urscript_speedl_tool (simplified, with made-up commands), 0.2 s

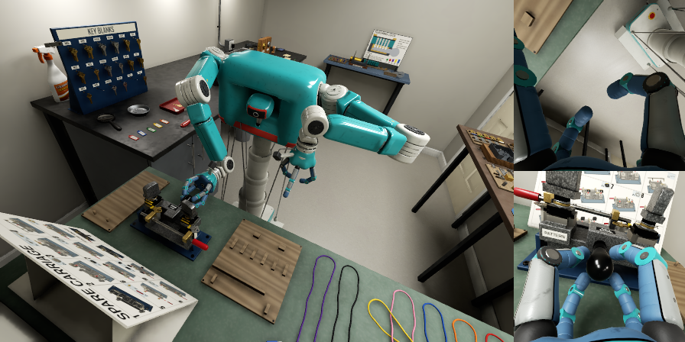R -146 591 529, -43 0 -90, -77 52 37, 34, tips 0 -23 123, 24 0 123, 0 24 124, -24 0 123. L 193 491 564, 0 100 -1, -90 0 44, 27, tips 0 20 111, 95 0 110, 0 -20 111, -96 0 109. Base. Camera 661, 9 64 76, 99 -14 0

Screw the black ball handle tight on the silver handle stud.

right: speedl(in_tool([-0.001, -0.001, -0.003, -0.01, 0.00, -2.12]), a=5)
right: rq_move(183)
right: set_thumb([0.000, -0.006, 0.000])
right: set_index([0.000, 0.000, 0.000])
right: set_middle([0.000, 0.000, 0.000])
right: set_ring([0.000, 0.000, 0.000])
left: speedl(in_tool([0.000, 0.000, 0.000, 0.00, 0.00, 0.00]), a=5)
left: rq_move(201)
left: set_thumb([0.000, 0.000, 0.000])
left: set_index([0.000, 0.000, 0.000])
left: set_middle([0.000, 0.000, 0.000])
left: set_ring([0.000, 0.000, 0.000])
set_base([0.000, 0.000, 0.00])
